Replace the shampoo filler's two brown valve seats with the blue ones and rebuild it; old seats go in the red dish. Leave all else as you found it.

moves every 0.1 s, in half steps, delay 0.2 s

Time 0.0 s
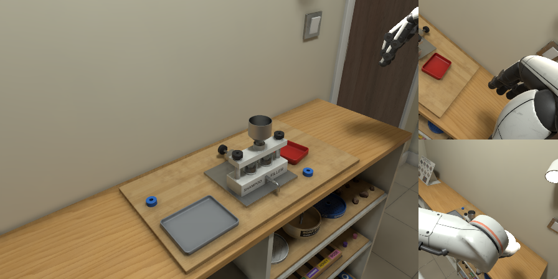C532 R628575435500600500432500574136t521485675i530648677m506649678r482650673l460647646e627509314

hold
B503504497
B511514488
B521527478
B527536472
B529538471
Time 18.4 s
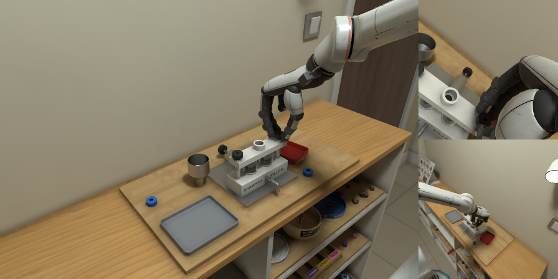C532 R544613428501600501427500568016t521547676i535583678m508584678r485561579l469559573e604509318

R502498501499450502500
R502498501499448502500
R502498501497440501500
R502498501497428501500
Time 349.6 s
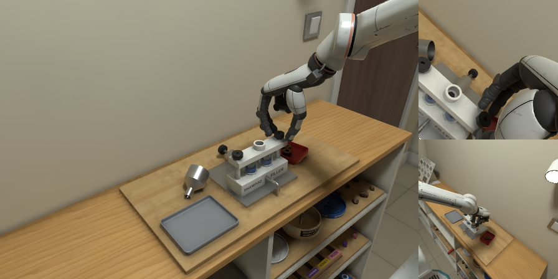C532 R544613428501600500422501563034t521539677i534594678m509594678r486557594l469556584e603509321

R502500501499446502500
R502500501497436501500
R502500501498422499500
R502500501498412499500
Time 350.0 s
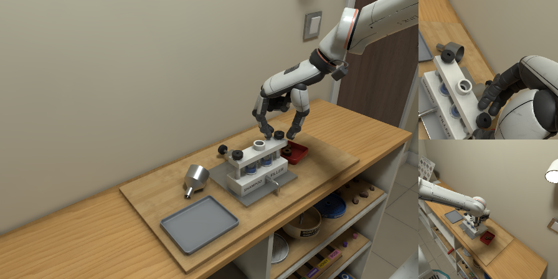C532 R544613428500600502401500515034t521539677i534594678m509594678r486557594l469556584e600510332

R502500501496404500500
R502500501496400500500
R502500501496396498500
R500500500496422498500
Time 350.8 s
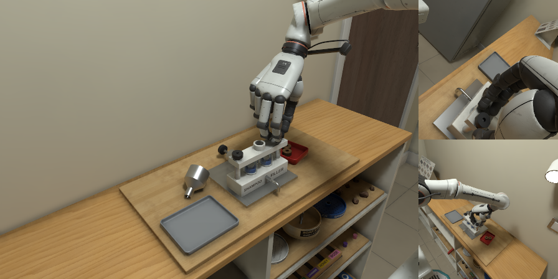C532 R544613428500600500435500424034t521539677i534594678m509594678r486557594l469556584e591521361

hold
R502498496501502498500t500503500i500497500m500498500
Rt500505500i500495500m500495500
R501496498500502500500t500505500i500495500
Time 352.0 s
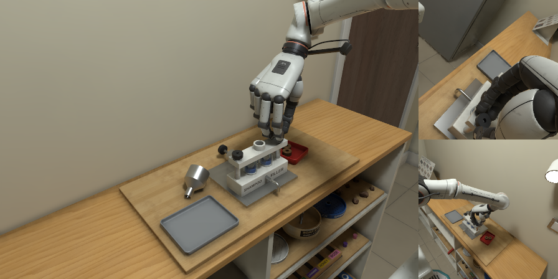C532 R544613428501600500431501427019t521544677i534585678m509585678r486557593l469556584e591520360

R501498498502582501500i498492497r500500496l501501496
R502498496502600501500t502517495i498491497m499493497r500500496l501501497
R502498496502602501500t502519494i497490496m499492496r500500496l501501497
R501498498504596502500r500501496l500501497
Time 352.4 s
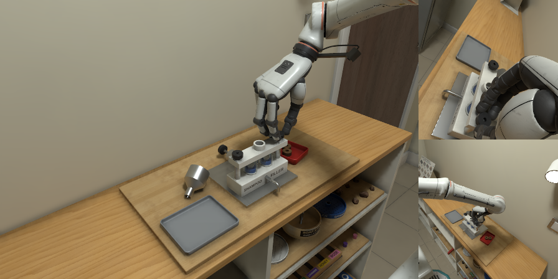C532 R544613428502600499402501482017t521546677i534584678m509585677r486557587l470558578e596514348

R501498498505584503500r500501496l500500497
R501498498504576500500r500501496l500501497
R501496498504562500500
R501496498504550500500m500492497r499501497l500501497
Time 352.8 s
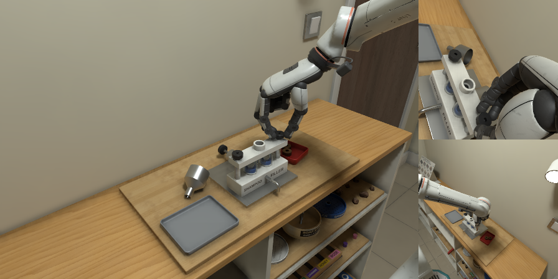C532 R544613428501600499410501543017t521546676i534584678m508584677r486558583l470559574e601509329

R501498498503546499500
R501498498503546499500
R503498499503542499500r500502499
R503498499503538499500
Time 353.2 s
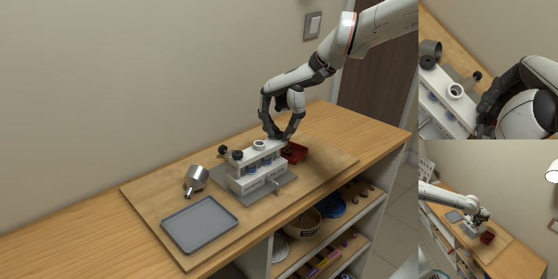C532 R544613428500600499428501569017t521547676i534584678m508585677r486558580l469559572e603509319

R503498499501534498500
R503498499501534498500
R503500499501534498500
R503498499500534500500
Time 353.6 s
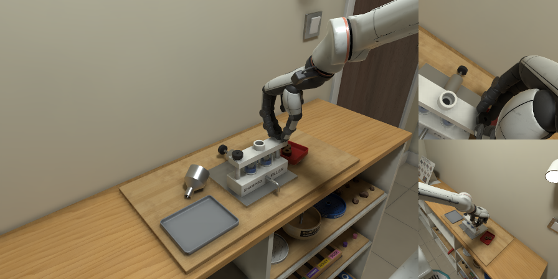C532 R544613428500600500453500588017t522547676i534585678m508585677r486560580l469559572e605509315

R503498499500534500500
R503500499501536498500
R503498499501540498500
R503498499501542498500
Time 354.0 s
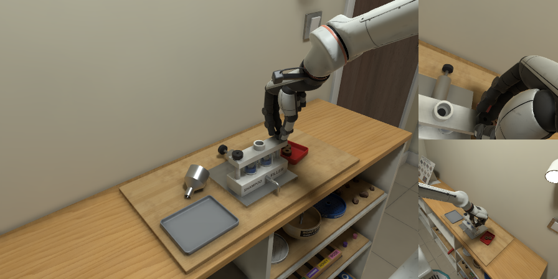C532 R544613428500600500478500597017t522547676i534585678m508585677r486560580l469559572e606509315

R503498499501540498500
R504498500500542500500
R504498500500560500500
R503498499499580497500
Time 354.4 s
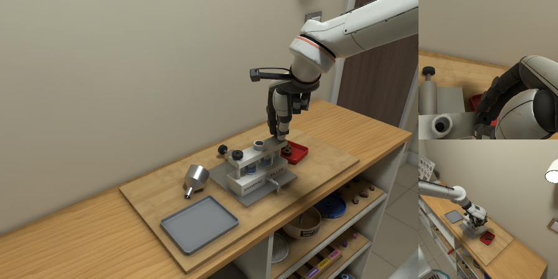C532 R544613428499600500512500599017t523547676i534585678m509584677r486560580l469559572e604509317

R502498501499592497500t499518495i498488497r499501499
R504498500498598499500
R504498500498602499500
R503498499498604499500
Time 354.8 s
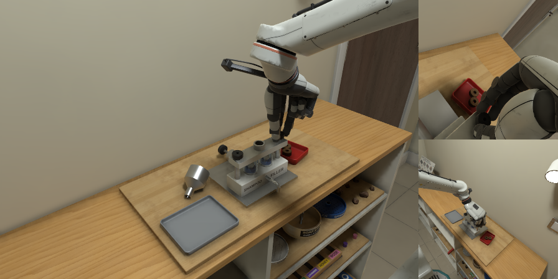C532 R544613428499600501567500574017t522546677i534584679m509584677r486560579l469559572e592510330

R503498499498604499500
R504500497496608498500
R504500497496608500500
R504498497496606503500
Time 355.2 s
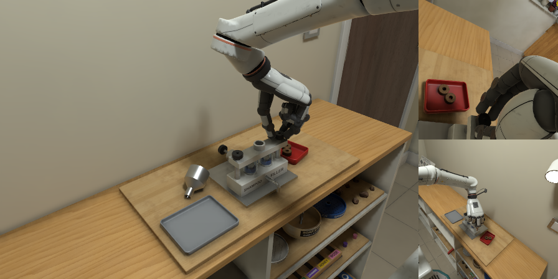C532 R544613428501600502600499492017t520545677i534583679m509584677r485561579l469559572e577518347

R502498496496604503500t504520494i498491497m500493497r500501500
R502500496496604503500
R502498496498604504500
R502498496498604504500t509520494m499491496
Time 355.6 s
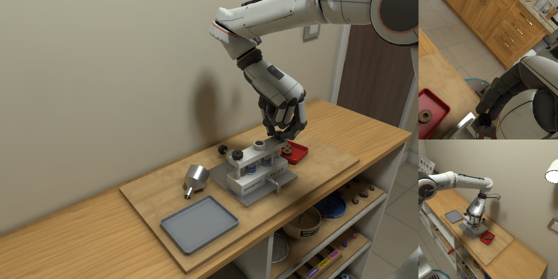C532 R545613428502600501564500423017t515546676i534582678m509586678r486561579l469559572e573527363

R502498496498582504500
R504498497498542504500t513520495
hold
R499496497500502504500t513519494
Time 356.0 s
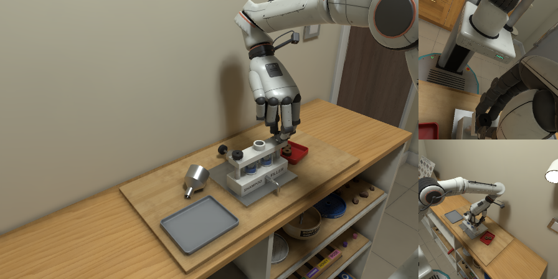C532 R545613428502600500522500402015t515546676i534581678m508585677r486561579l469559572e577530369

hold
Rt514520494i498493497m500491496
Rt507511498i499496499m500495498
Rt500501500i500499500m500499500
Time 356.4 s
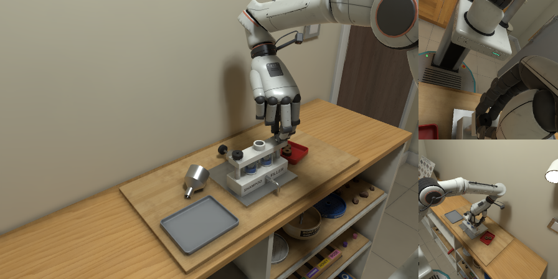C532 R545613428502600500521500402015t516546676i534581678m508585677r486561579l469559572e577530369

Rt499499500i500501500m500501500
Rt499499500i500502500m500501500
R499498497t500499500i499502500m500502500
Rt500498500i499502500m500503500
R501494498499496502500t502493500i500511500m500508500r500499502l500499502
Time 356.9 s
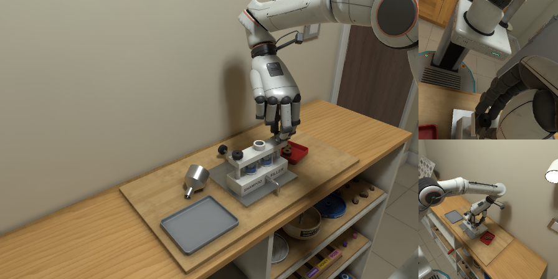C532 R545613428501600500521500402020t515544677i535583678m509586678r486561579l469559572e578529369

R501488498499490502500t504488500i500518499m500513500r500497509l501497508
R500480500499480502500t505485500i499521499m500516500r500498506l500499506
R502470501496466503500t503484500i499518500m500517500r500496506l500499503
R498470499494458504500t502484500i500515500m500517500r500498505l501498504
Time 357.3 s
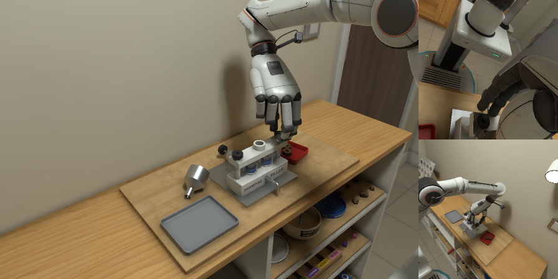C532 R544610428500600500529500404047t519532677i534601678m509600678r486558586l469557578e577529368

R490476497494452504500t501490500m500510500r500498505l502498505
R478484495494444504500l501499505
R465490493495432506500r500501502
R460496491494424508500r500501502l500500502
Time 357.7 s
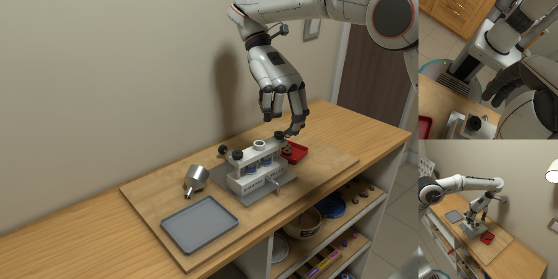C532 R543605428497600495557497418076t521518677i534616678m509616678r486556591l470555582e573530367

R458498490495420511500
R458500490495422513500
R458500490495424513500
R458502490496422516500
